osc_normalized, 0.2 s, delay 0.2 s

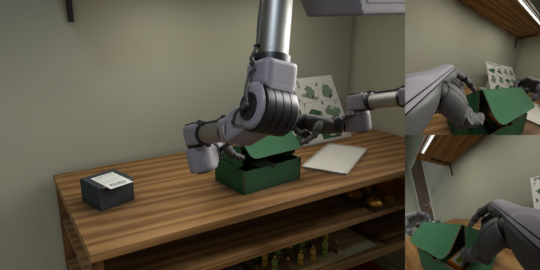R 331 -115 140, 7 86 -51, 88 19 44, 29, tips 15 16 124, 23 75 125, 5 44 75, -11 41 66, -27 37 60. L 323 129 140, 13 -86 -50, -89 13 -44, 29, tips 16 -16 124, 23 -76 125, 5 -44 74, -11 -40 66, -27 -38 59. Base. Camera -658 817 525, 83 -48 -27, -51 -86 -3

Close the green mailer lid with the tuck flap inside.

[-0.014, 0.054, 0.014, -0.011, 0.132, -0.108, 0.40, 0.000, 0.000, 0.000, 0.000, 0.006, 0.003, 0.000, 0.000, 0.000, 0.000, 0.000, 0.000, 0.000, 0.000, 0.000, -0.010, -0.060, 0.015, 0.006, 0.126, 0.107, 0.39, 0.000, 0.000, 0.000, 0.000, 0.000, 0.000, 0.000, 0.000, 0.000, 0.000, 0.000, 0.000, 0.000, 0.000, 0.000, 0.000, 0.000, 0.000]
